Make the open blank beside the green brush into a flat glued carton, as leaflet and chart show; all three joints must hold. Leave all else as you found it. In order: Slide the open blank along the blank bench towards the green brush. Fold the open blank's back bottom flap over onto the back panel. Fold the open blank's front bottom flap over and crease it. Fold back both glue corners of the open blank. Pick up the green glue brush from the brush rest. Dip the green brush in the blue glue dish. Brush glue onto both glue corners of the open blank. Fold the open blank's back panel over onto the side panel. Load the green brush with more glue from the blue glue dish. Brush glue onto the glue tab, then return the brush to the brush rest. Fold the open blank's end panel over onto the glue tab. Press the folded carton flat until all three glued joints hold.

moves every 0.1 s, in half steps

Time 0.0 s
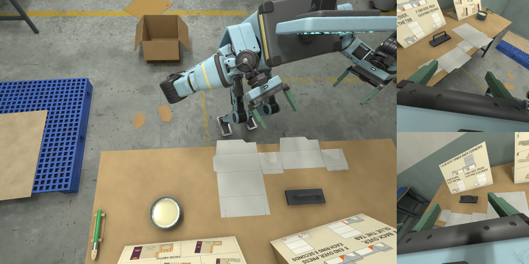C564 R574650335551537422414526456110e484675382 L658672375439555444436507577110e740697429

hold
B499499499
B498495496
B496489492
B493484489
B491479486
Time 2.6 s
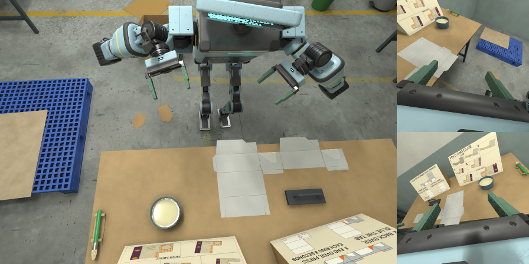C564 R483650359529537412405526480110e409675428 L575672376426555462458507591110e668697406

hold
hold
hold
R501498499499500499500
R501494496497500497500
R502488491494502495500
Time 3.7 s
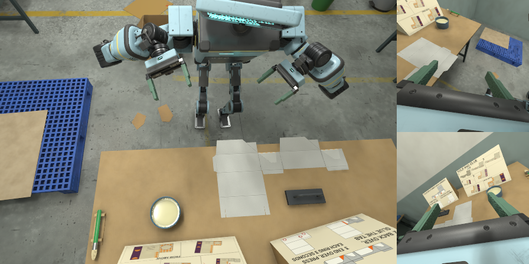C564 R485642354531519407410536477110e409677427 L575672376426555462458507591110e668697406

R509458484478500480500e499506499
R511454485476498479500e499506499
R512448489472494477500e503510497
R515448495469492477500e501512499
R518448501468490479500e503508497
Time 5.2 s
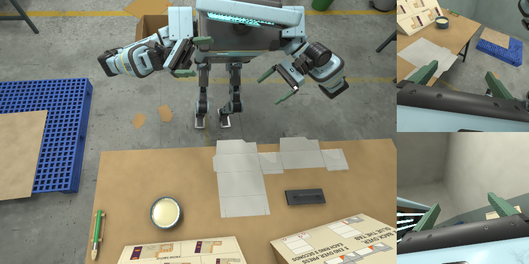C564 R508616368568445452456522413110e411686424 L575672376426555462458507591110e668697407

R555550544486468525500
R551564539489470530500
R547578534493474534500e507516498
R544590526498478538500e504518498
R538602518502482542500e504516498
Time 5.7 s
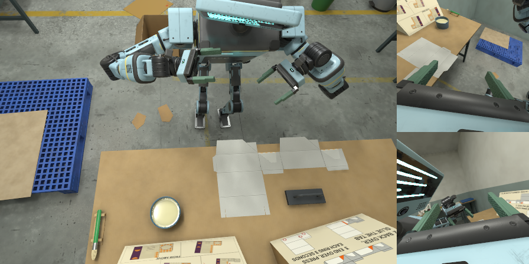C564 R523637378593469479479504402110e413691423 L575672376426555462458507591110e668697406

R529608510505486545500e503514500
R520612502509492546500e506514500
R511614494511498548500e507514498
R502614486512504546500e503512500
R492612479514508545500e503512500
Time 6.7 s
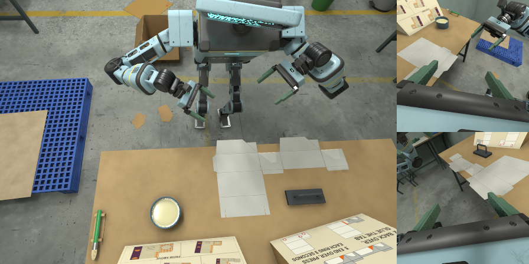C564 R519694369582549470462508408110e415699424 L575672376426555462458507591110e668697406

R459566474510524531500e504512501
R458558475508524526500e504510501
R459550477508522524500e503508500
R462544479508520521500e503508500
R467536483505520518500e503506500
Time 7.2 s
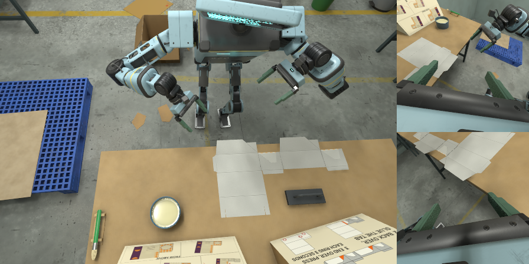C564 R508709363561568460442504419110e415701424 L575672376426555462458507591110e668697407

R470528486504518514500e501506501
R475522488503514511500e500504500
R481516491502510510500e501504499
R486510495502506507500e501502499
R493506499500504503500
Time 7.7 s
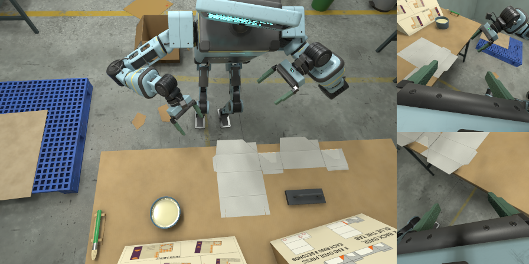C564 R503713360551574456434500425110e416702424 L575672376426555462458507591110e668697406

hold
R500500500
hold
hold
R508522494500500500460 L530514484504492498460
R515546487500500500460 L559528467507484495460
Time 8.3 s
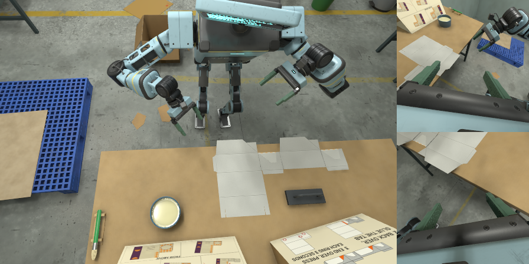C564 R503717359550574455433500426094e416704425 L579674374428557460455506589093e669697408

R522562482500500500460 L579536458508478497460
R522564482500500500460 L585538453510476495460
R518554486500500500460 L588540453510476495460
R512536489500500500460 L590542452510476495460
R505518494500500500460 L590542452511476494460
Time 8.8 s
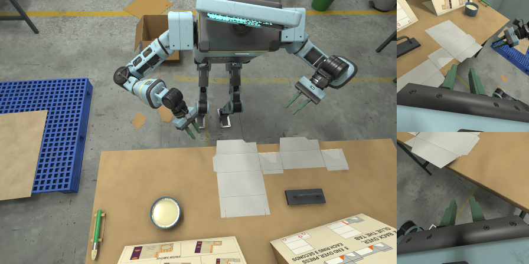C564 R508730355550574455433500426030e421712424 L600684362439563451438501579028e681700423

R501506499500500500470 L588540453511476494472
R500500500 L588540453510474495500
L588540453510474495500
L588540453511476494500
L588540453511476494500
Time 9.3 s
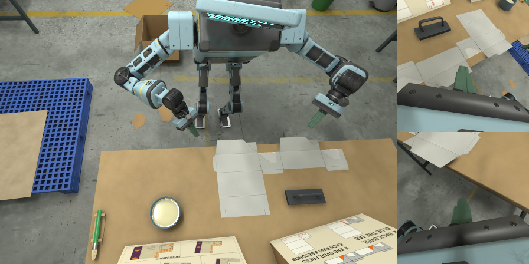C564 R508731355550574455433500426000e421713424 L628696348456572446420497560000e686699433

L588542453510476495500
L590542454508476494500
L588540456510474495500
L587540455510474495500
L588540453511476494500
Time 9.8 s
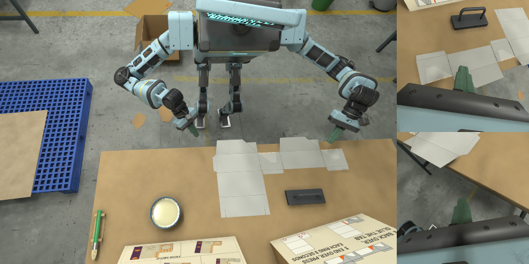C564 R508731355550574455433500426000e421713424 L653707336473578444408496540000e686699434

L588540453511476494500
L587540455510476495500
L588540456508474494500
L588540456508474494500
L584538455510476495500
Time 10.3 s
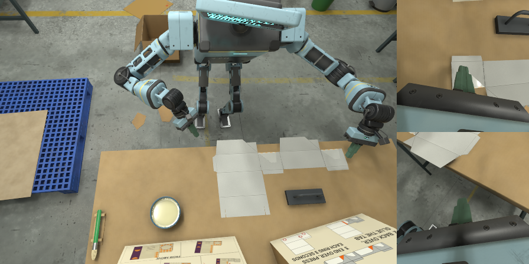C564 R508731355550574455433500426000e421713424 L678719324489584448402498517000e683699426

L569532463508482497500
L548524474506486497500
L525510487503492497500
L507502495
hold
hold
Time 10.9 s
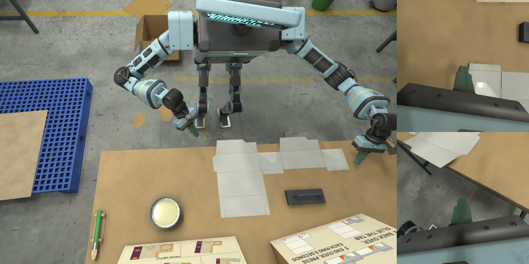C564 R508731355550574455433500426000e421713424 L687723320495587451400500509000e679697420

L499518501
L499536504499498499500
L492538503
L479530502500498500500
L459516501
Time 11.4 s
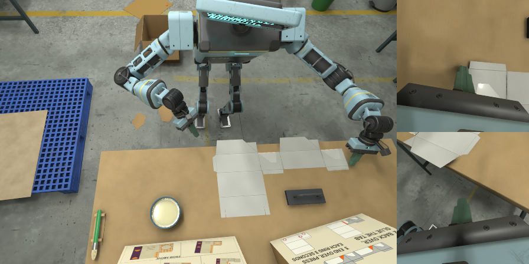C564 R508731355550574455433500426000e421713424 L685730320496586450400500508000e679701422

L442506499
L429506495
L426506495
L426506495
L426506495
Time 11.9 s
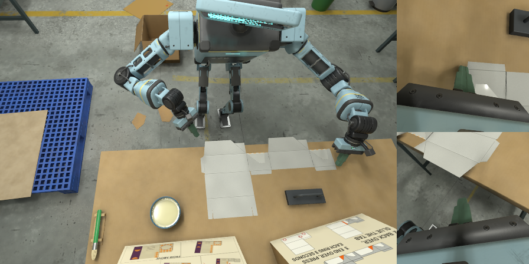C564 R508731355550574455433500426000e421713424 L669730320497586450400501507000e677703421

L425506494
L432504495
L445496496
L459482498
L469460499500504500500
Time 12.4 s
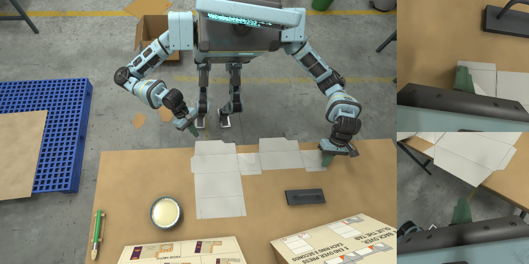C564 R508731355550574455433500426000e421713424 L652729319496587450400500508000e673705416

L469450499500510500500
L440468497500520500500
L408492495500530500500
L393502493500532500500
L392502494500534500500
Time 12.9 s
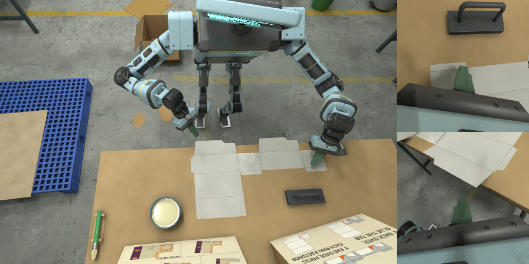C564 R508731355550574455433500426000e421713424 L633722317486587452404500528000e668704409

L392502497500534500500
L392502497500534500500
L391502496500534500500
L391502496500532500500
L392502497499532501500e440504465
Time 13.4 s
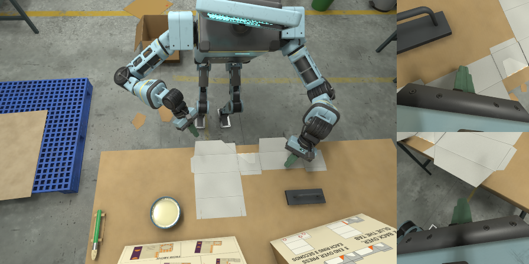C564 R508731355550574455433500426000e421713424 L603723316472587459418500557000e655705399

L392504497499534501500e436504466
L392502497500534500500
L392502497500534500500
L394502498499534501500
L397502498500532503500
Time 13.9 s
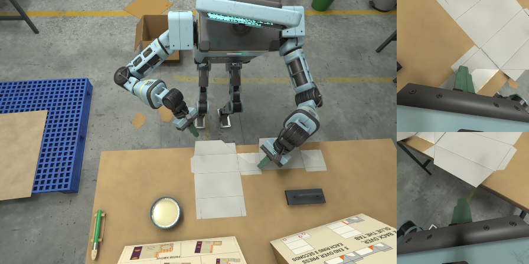C564 R508731355550574455433500426000e421713424 L573724315460587470440500580000e636703390

L415502499501526501500
L439500499500518500500
L469500499500510500500
hold
hold
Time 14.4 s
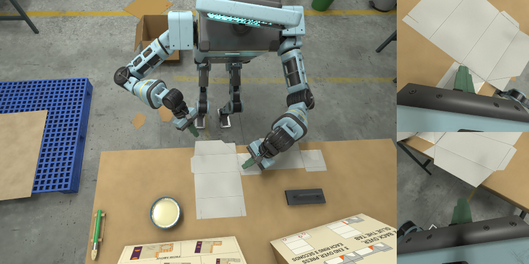C564 R508731355550574455433500426000e421713424 L559724314456587477453500588000e626700386

hold
L500500500
L503500500
L521506500
L538512502
L536520502499498501500
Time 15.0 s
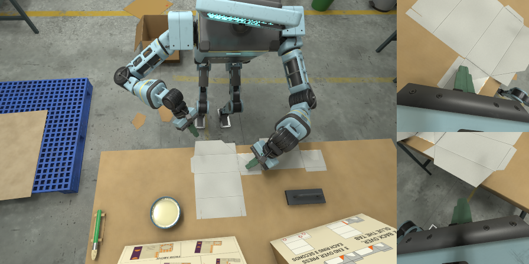C564 R508731355550574455433500426000e421713424 L565726315456587476452500588000e629701388

L523528502
L510532501
R504500498 L501528499
R525500490 L500516500
R543502479 L500514500501500499500
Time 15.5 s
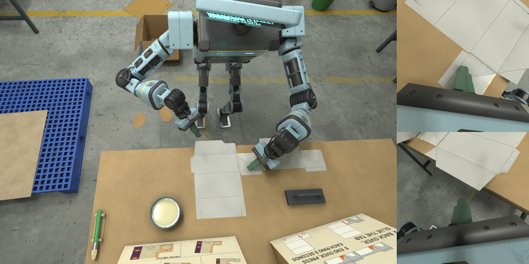C564 R512731354550574455433500426000e423714422 L567730315455586475452500588000e632705390

R538504467
R522500458
R514484458
R511468464501498501500
R508458464502492504500
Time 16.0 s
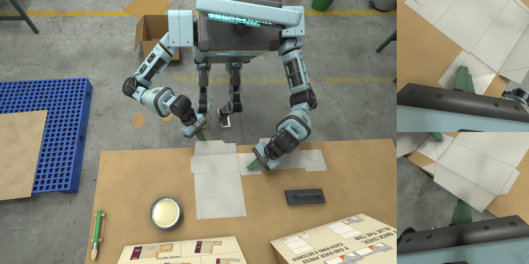C564 R517726344550575457434500425000e432716411 L567730315455586475452500588000e632705389

R504458463503486506500
R501466460505484507500
R501478457508484510500
R502488456508484510500
R502494456508482510500
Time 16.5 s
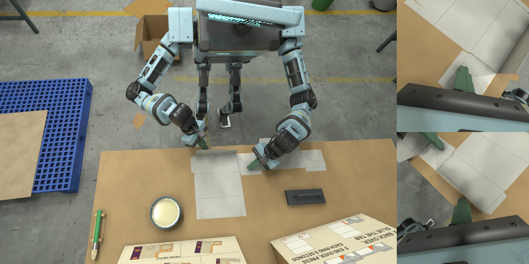C564 R518719333550581469447500415000e439710399 L567730315455586475452500588000e632705389

R504500457506482511500
R507506460506482511500
R511510461505482510500
R512510463505482510500
R511512461503484511500
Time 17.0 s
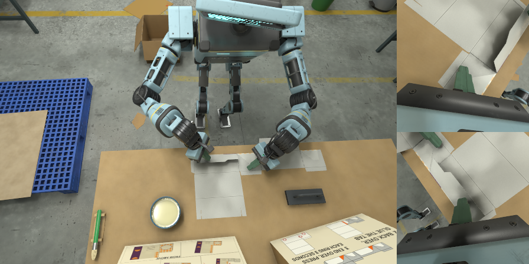C564 R520721323546587482462500407000e450704389 L567730315455586475452500588000e632705389

R507512460502484510500
R502510453502486507500
R500506446503488506500
R502502445502492504500
R502504448500496503500
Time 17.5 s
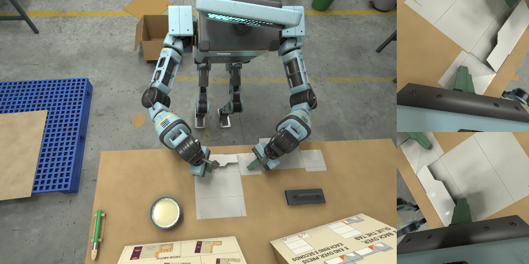C564 R521722309543590489473500404000e462697382 L567730315455586475452500588000e632705389

R501518457500498506500
R501532472500500508500
R501538487500500506500
R500534494
R499522499
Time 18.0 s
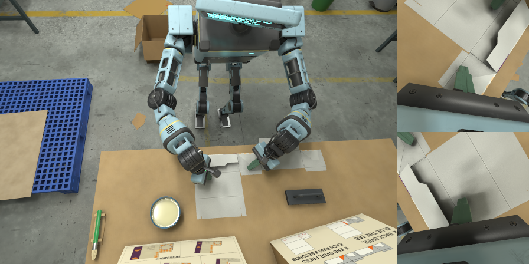C564 R521728304540591489474500403000e469695379 L567730315456586475452500588000e632705389

hold
hold
R499502501 L506490508
R500490506 L515466522500496500500
R499490518501500499500 L532458545496490504500e549516523
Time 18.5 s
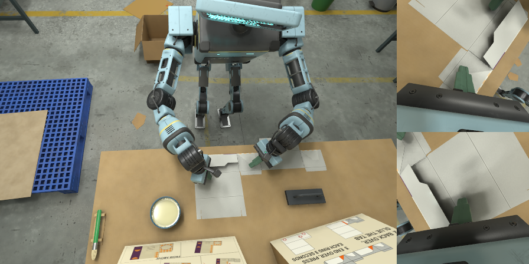C564 R521727305539591489474500403000e468695379 L569726318456586474450501587000e635704390

R501496528498500496500 L547472570495484506500
R500512521 L555488582493480507500
R500520508 L557494584493478510500
R501516501 L558496585493478510500
L558498585495478509500
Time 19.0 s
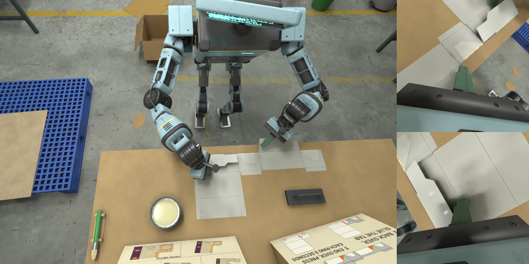C564 R521728309541590488474499404000e464698382 L583722341455580460434501575000e656714406

L555508579495480509500
L550518573495482509500
L538536556496486507500
L526550534496492504500
L517542502497496503500
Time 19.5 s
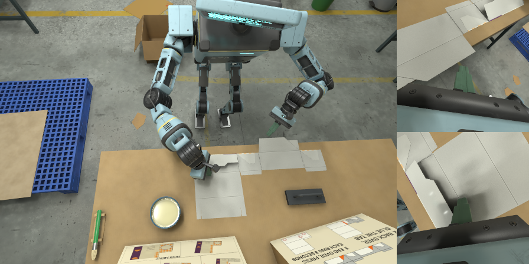C564 R521728309541590488474499404000e464698382 L594731356456575450425500567000e672719428

L510522477
L501494466
L494470465500504500500
L495458463503510497500
L498458463505514494500
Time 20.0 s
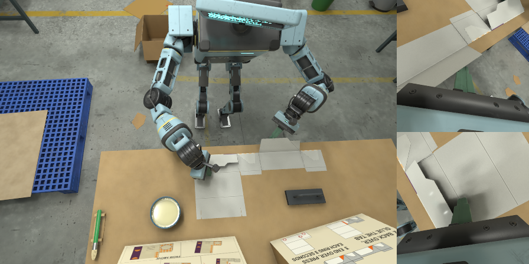C564 R521728309541590488474499404000e464698382 L594725347454576453428500570000e669718422

L501466460507516493500
L502478459507516493500
L504486457508518491500
L501494457508518491500
L499500459508518491500
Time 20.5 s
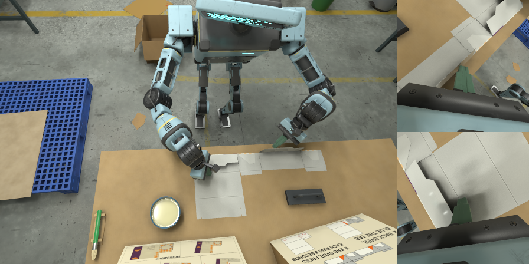C564 R521728309541590488474499404000e464698382 L595721336454582466440500580000e663711409

L497504459507518490500
L492508461507518490500
L490510461505518491500
L492512461505518491500
L497512459502516491500
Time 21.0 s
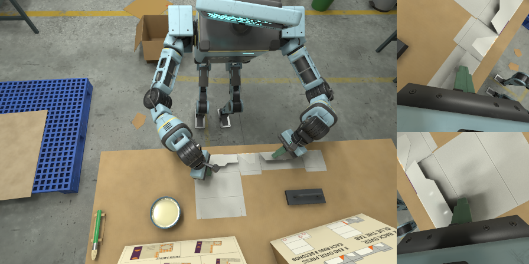C564 R521728309541590488474499404000e464698382 L593723325457588479455500589000e654704399

L501510455501514493500
L503506449503512494500
L502502445503508497500
R500510500 L502502448501506499500
R501492499501498499500 L501510466
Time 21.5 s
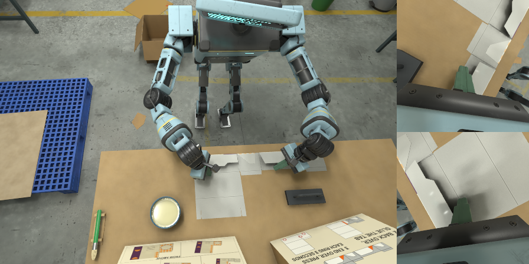C564 R521728309541590488474500403000e464698382 L594724312459590484463499593000e643697390

R501476499 L501516487
R501474511500500497500 L499512513499498499500
R497488527 L497504530
R486498533 L489500536
R478500534 L481500536
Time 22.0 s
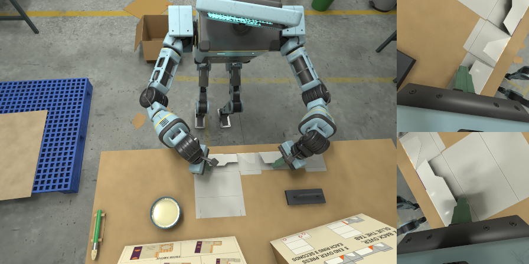C564 R519724314543590489474500403000e459698383 L592726317459590483463500593000e645700392

R475500534 L475500537
R473500532 L473500535
R473500530 L475500534
R474502528 L475500531
R477500525 L477500528
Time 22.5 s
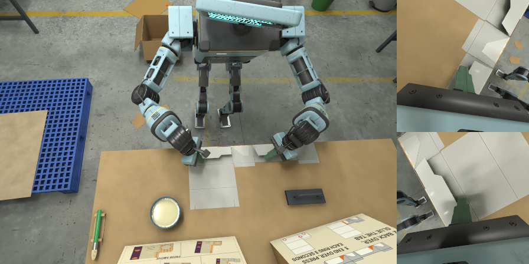C564 R512725322543590489474500403000e449701389 L585726326459590484463500593000e648703395

R480500522 L481500524
R485500516 L487500518e497512503
R492500512 L489502512
R497500506 L493502507
R499500501
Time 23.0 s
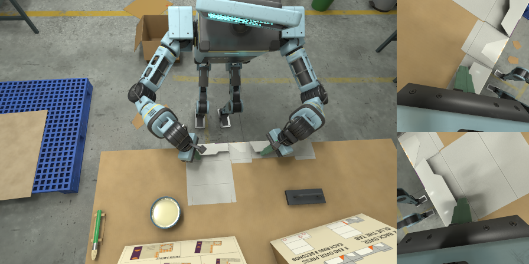C564 R510724326543590489474500403000e445702392 L582726330459590484463500593000e647706396

hold
hold
R501504484 L514474488501498501540
R503508470 L526452480506496503540
R506512473 L533460490512490508540
R509516484 L534480507519484515540
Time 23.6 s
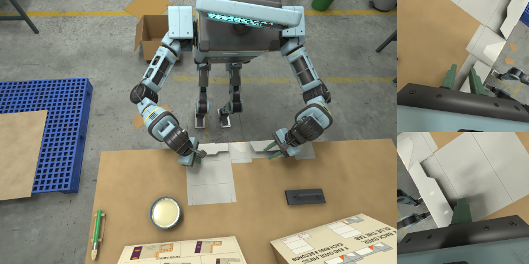C564 R510726321543590489474500403000e448702390 L587719328457589486459494591036e648702394

R512516492 L536490514522480517540
R513516498 L535492512525480517540
R507512498 L535492512525482517540
L535490512523482516531
L535492512523480516500
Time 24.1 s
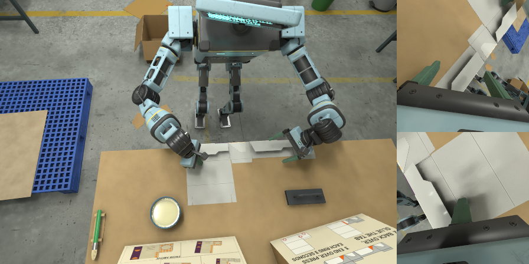C564 R512728320543590489474500403000e450702389 L596716332444583496447468578108e654703398

L535494512525480517500
L535492512524480519500
L536490511524480519500
L534492510525482517500
L533492511523482516500
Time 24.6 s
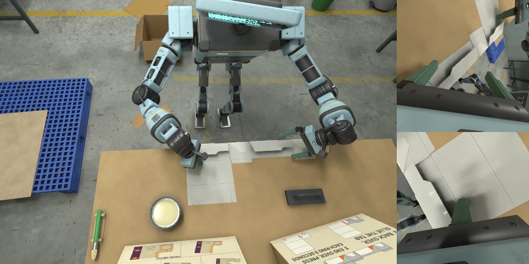C564 R512728320542590489474500403000e450702389 L606714335431572502441442557110e659705403

L533492511523480516500
L534490510523480516500
L534490510524482519500
L536492511524482519500
L535498512523482516500
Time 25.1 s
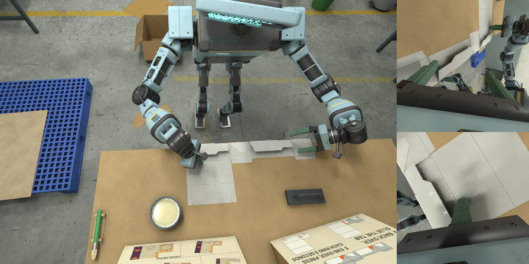C564 R512728320542590489474500403000e450702389 L615711338419559502444423531110e665707408

L530504514520482513500
L518518516513490509500
L505528518504496504500
L499522510
hold
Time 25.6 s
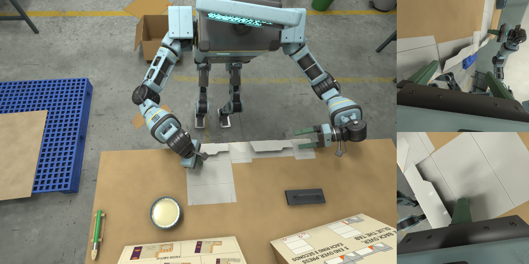C564 R512728320542590489474500403000e450702389 L619715343415553500448416518110e668711415

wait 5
L500502497
hold
hold
hold
L487506496
